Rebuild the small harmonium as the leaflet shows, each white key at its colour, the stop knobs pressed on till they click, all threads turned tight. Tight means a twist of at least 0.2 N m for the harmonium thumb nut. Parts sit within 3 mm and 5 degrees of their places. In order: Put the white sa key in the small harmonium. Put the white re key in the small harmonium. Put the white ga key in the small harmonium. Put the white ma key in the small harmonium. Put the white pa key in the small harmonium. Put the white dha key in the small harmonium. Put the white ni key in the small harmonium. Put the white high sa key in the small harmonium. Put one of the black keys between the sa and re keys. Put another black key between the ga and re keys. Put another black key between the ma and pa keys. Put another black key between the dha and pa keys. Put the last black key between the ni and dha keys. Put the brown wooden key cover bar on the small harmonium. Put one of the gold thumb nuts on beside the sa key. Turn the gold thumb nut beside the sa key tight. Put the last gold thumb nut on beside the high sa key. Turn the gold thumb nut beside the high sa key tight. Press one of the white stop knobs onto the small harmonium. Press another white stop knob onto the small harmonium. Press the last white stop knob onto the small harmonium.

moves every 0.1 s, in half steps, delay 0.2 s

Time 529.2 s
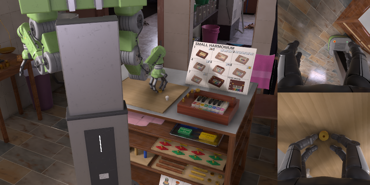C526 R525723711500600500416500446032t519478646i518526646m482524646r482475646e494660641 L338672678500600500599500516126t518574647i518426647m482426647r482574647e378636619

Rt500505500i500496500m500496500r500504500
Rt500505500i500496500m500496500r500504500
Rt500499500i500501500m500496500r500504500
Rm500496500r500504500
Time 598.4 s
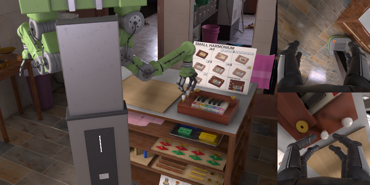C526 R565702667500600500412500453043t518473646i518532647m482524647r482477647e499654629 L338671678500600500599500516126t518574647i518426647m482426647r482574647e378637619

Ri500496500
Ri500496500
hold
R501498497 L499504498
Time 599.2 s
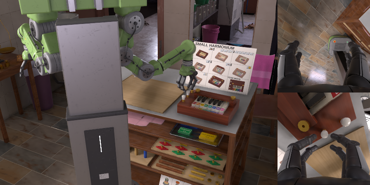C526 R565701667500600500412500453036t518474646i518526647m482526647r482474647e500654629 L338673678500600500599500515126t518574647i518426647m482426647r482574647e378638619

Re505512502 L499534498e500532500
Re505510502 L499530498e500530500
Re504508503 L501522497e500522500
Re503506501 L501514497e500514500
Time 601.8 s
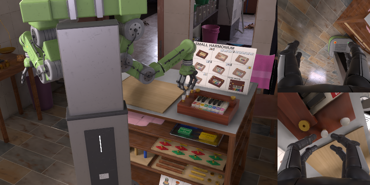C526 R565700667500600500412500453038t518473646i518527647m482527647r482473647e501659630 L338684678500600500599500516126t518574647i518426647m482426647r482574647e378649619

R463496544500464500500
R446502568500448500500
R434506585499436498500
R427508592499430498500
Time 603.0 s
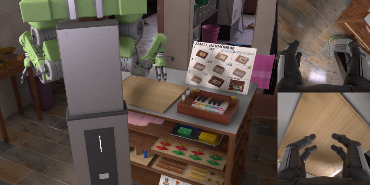C526 R528704715503600499518498402042t518471646i518529647m482529647r482471647e496656645 L338684678500600500599500516126t518574647i518426647m482426647r482574647e378649619

R424516596504426500500
R425516598504426500500
R424516596504426500500
R426514595504426500500
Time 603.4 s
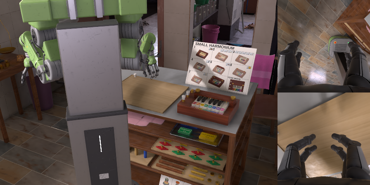C526 R512708737504600501567498426042t518471646i518529647m482529647r482471647e494654659 L338684678500600500599500516126t518574647i518426647m482426647r482574647e378649619

R426512595505428502500
R429510593505430502500
R438508580505438502500
R451506565505450502500
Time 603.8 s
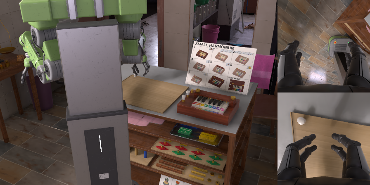C526 R495712757502600503596499471042t518471646i518529647m482529647r482471647e490647676 L338684678500600500599500516126t518574647i518426647m482426647r482574647e378649619

R469502541504468500500
R483498521504484500500
R494500507503492501500
hold
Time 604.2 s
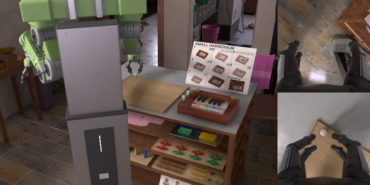C526 R486713769501600505600499501042t518471646i518529647m482529647r482471647e486637690 L338684678500600500599500516126t518574647i518426647m482426647r482574647e378649619

hold
hold
R501498497
hold
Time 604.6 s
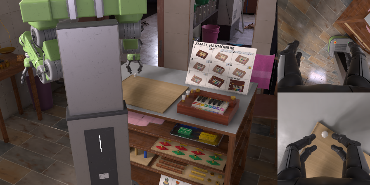C526 R486714770500600506600499504042t518471646i518529647m482529647r482471647e485636691 L338684678500600500599500516126t518574647i518426647m482426647r482574647e378649619

hold
R505508496498502501500t500504500i500495500m500494500r500505500
R507522492
R506532493t500504500i500495500r500505500
R503532496500500500500t500504500i500495500m500494500r500505500
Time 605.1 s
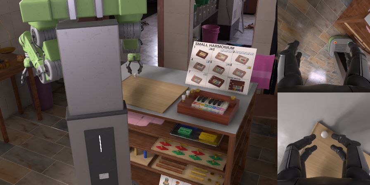C526 R486715770500600505600500503038t518473646i518527647m482526647r482473647e486636691 L338684678500600500599500516126t518574647i518426647m482426647r482574647e378649619

R501524497t500504500i500495500m500494500r500505500
R502512495500500500500t500504500i500495500m500494500r500505500
R500504496t500504500i500495500m500494500r500505500
Rt500504500i500495500m500494500r500505500
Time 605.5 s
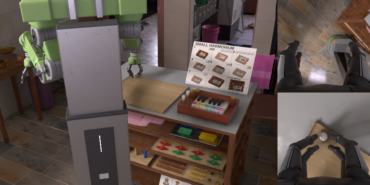C526 R487722770500600504600500503027t518478646i518521647m482519647r482479647e486635693 L338684678500600500599500516126t518574647i518426647m482426647r482574647e378649619

Rt500504500i500495500m500494500r500505500
Rt500504500i500495500m500494500r500505500
R501496497t500499500i500500499m500494500r500505500
Rm500494500r500505500
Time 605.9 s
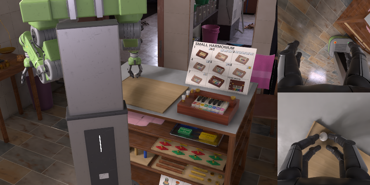C526 R487722770500600504600500503019t518482647i518517647m482513647r482485647e486635693 L338684678500600500599500516126t518574647i518426647m482426647r482574647e378649619

Rm500494500r500505500
Rr500505500
Ri500501501r500505500
Ri500501500m500498499r500503500
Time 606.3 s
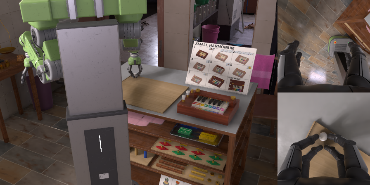C526 R487722770500600504600500503021t518481647i518518646m482506647r482490647e486635693 L338684678500600500599500516126t518574647i518426647m482426647r482574647e378649619

Rt500505498i500494498m500492496r500507497
Rt500510497i500487496m500485493r500513494
Rt500499500i500501500m500499499r500504499
Rt500502499i500497499m500494497r500506497
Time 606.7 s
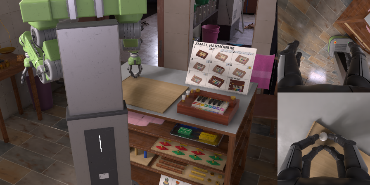C526 R487722770500600504600500503020t518481646i518518646m482505647r482492647e486635693 L338684678500600500599500516126t518574647i518426647m482426647r482574647e378649619

Rt500506497i500490496m500488494r500513494
Rt500511496i500484494m500482491r500518491
hold
Ri500486495
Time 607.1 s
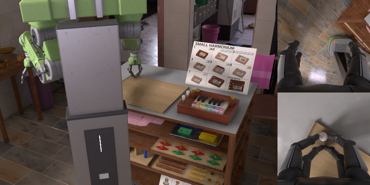C526 R487722770500600504600500503017t518483645i518516646m482505647r482493646e486635693 L338684678500600500599500516126t518574647i518426647m482426647r482574647e378649619

hold
R500496496
hold
hold
hold
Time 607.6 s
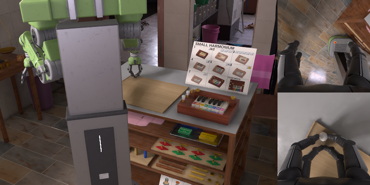C526 R487722770500600504600500503017t518483646i518516646m482504646r482494646e486635693 L338684678500600500599500516126t518574647i518426647m482426647r482574647e378649619

R500492496
R502486495500502500500
R508482489500508500500
R520478477500520500500
R544476453500546500500
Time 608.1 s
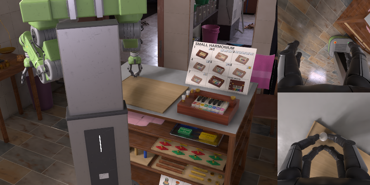C526 R487720769500600504600500502017t518483646i518516646m482504646r482494646e486636692 L338684678500600500599500516126t518574647i518426647m482426647r482574647e378649619

R569474430500570500500
R585474413498586501500
R595474406498596501500
R596474404497600499500
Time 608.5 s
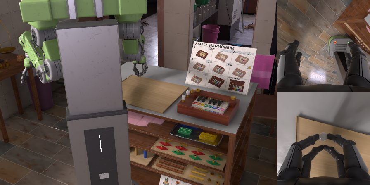C526 R498715759501600505594501465016t518483646i518516646m482504646r482494646e489645681 L338684678500600500599500516126t518574647i518426647m482426647r482574647e378649619

R596474404497600499500
R595474406497600499500
R595474406496600500500
R597474405496600500500
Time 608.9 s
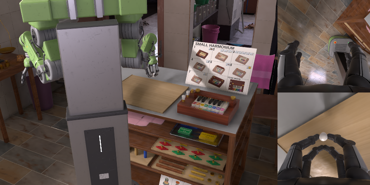C526 R518709738503600503547502412016t518483646i518516646m482504646r482494646e495653663 L338684678500600500599500516126t518574647i518426647m482426647r482574647e378649619

R599476405497600499500
R598476403497600499500
R596478404498600501500
R597480405498600501500
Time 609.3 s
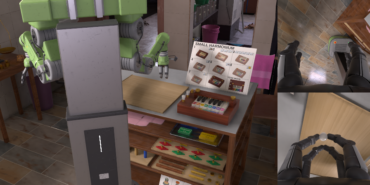C526 R538704718504600500476501403016t518483646i518516646m482504646r482494646e500656652 L338684678500600500599500516126t518574647i518426647m482426647r482574647e378649619

R597482405496600500500
R597484405496598500500
R594488409497594499500
R581494419497582499500
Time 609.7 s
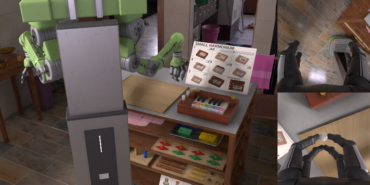C526 R558700698502600497417500444016t518483646i518516646m482504646r482494646e506656645 L338684678500600500599500516126t518574647i518426647m482426647r482574647e378649619

R564498434497566499500
R541500456499544498500
R524500475499524498500
R508500489499510498500
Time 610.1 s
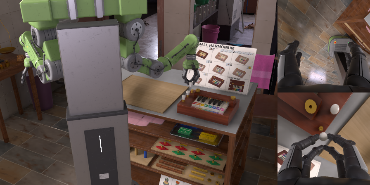C526 R573699683500600496400499496016t518483646i518516646m482504646r482494646e513656642 L338684678500600500599500516126t518574647i518426647m482426647r482574647e378649619

hold
hold
hold
hold
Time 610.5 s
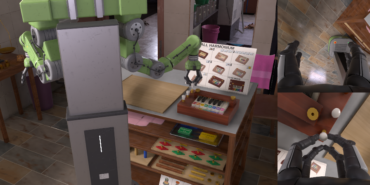C526 R575699681500600496400500503016t518483646i518516646m482504646r482494646e514657641 L338684678500600500599500516126t518574647i518426647m482426647r482574647e378649619

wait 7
R497502499501500502500
R496504500
R496506500
R497508499
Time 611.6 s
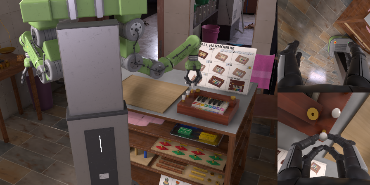C526 R575699681500600496400500503016t518483646i518516646m482504646r482494646e514657641 L338684678500600500599500516126t518574647i518426647m482426647r482574647e378649619

R497512499
R499512498
R499510498
R499508498
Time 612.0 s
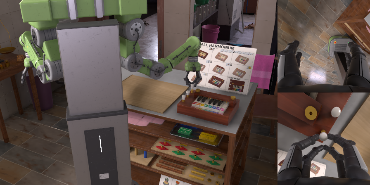C526 R575702681499600496400499503016t518483646i518516646m482504646r482494646e514658641 L338684678500600500599500516126t518574647i518426647m482426647r482574647e378649619

hold
hold
hold
R499504498t500516493i500476488m500474484r500526485
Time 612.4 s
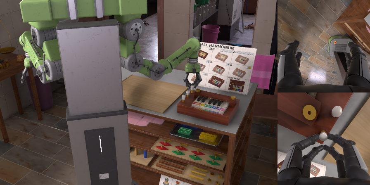C526 R575704681499600496400499503016t518483646i518516646m482504646r482494646e514659641 L338684678500600500599500516126t518574647i518426647m482426647r482574647e378649619

R499510498t500525488i500465480m500464474r500536475
R499514498i500465479m500463473r500537474
R499514498t500525487
R496518497
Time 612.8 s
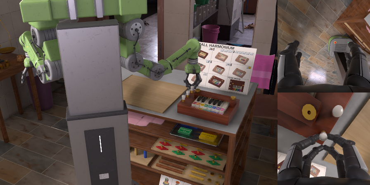C526 R575705681500600496400500503015t518484645i518515645m482504646r482494646e514659641 L338684678500600500599500516126t518574647i518426647m482426647r482574647e378649619

R496524497
hold
hold
R497512499
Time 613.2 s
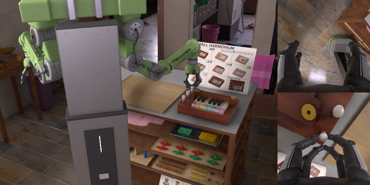C526 R575706681500600496400501503015t518484645i518515644m482504646r482494646e514660641 L337684678500600500599500516126t518574647i518426647m482426647r482574647e378649619

R497504499
R497498499
R497492499
R497492499
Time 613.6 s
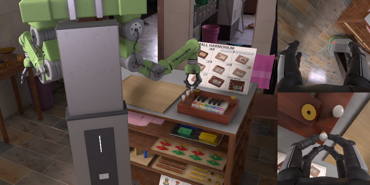C526 R575705681500600496400500503015t518484645i518515644m482504646r482494646e514660641 L338684678500600500599500516126t518574647i518426647m482426647r482574647e378649619

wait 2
R497496499t500513495i500481492m500479489r500521489
Rt500501500i500499500m500499500r500501500
R497498499t500499500i500501500m500501500r500499500
Rt500499500i500501500m500501500r500499500
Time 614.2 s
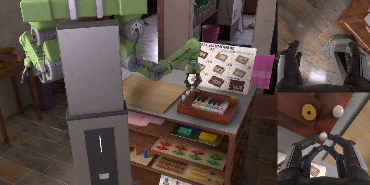C526 R575705681499600496400500503015t518484645i518515645m482504646r482494646e513660640 L338684678500600500599500516126t518574647i518426647m482426647r482574647e378649619

Rt500499499i500502499m500501499r500499499
R499498498t500498499m500502499r500498499
R499494498t500491500i500509500m500512499r500488499
R499488498t500487501i500510501m500519500r500483500
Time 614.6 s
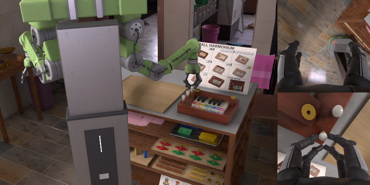C526 R575705681499600496400499503021t518481645i518517645m482506647r482491647e514660641 L338684678500600500599500516126t518574647i518426647m482426647r482574647e378649619

R498480496t500492501i500507501
R498476496t500498501
R499484498t500503500i500500501
Rt500504500i500500501m500502500
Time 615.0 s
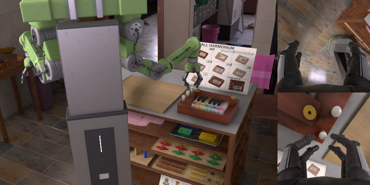C526 R575702681499600496400500503040t518470646i518526646m482523646r482476646e514659641 L338684678500600500599500516126t518574647i518426647m482426647r482574647e378649619

Rt500503500
hold
R499496498t500497500i500504500m500504500r500496500
R498482496t500491500i500509500m500509500r500490500
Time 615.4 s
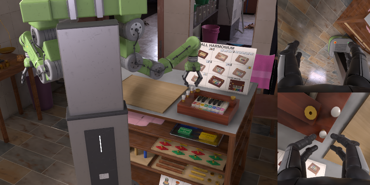C526 R575701681499600496400499503036t518474646i518526647m482526647r482474646e514658641 L338684678500600500599500516126t518574647i518426647m482426647r482574647e378649619

R498466496t500486500i500514500m500514500r500485500
R501452497t500487500i500514500m500514500r500486500
R496444497t500491500
R484438494503500501500
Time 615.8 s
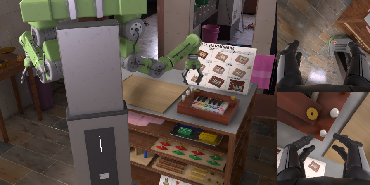C526 R575698681499600496400500503051t518466646i518533647m482533647r482466647e514656641 L338684678500600500599500516126t518574647i518426647m482426647r482574647e378649619

R473436489504500500500
R469438486504500500500
R470440488504500500500
R481448493
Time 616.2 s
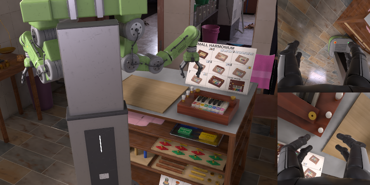C526 R571684680500600499400500503070t518457646i518543647m482543647r482457646e513649640 L338684678500600500599500516126t518574647i518426647m482426647r482574647e378649619

R492460497
R499478498
hold
hold
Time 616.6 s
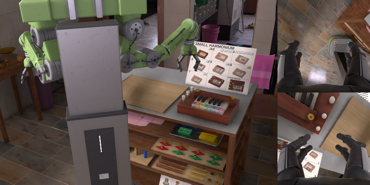C526 R568674679500600500400500503070t518457646i518543647m482543647r482457646e509640638 L338684678500600500599500516126t518574647i518426647m482426647r482574647e378649619

hold
hold
hold
hold
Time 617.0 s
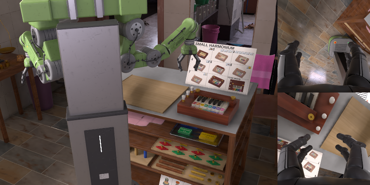C526 R568674679500600500400500503070t518457646i518543647m482543647r482457646e509639638 L338684678500600500599500516126t518574647i518426647m482426647r482574647e378649619

hold
hold
hold
hold
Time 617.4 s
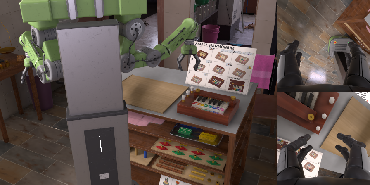C526 R568674679500600500400500503070t518457646i518543647m482543647r482457646e509639638 L338684678500600500599500516126t518574647i518426647m482426647r482574647e378649619

hold
hold
hold
hold
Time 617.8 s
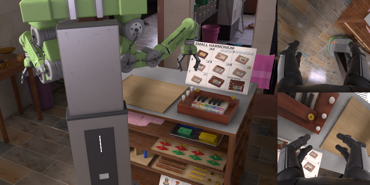C526 R568674679500600500400500503070t518457646i518543647m482543647r482457646e509639638 L338684678500600500599500516126t518574647i518426647m482426647r482574647e378649619

done
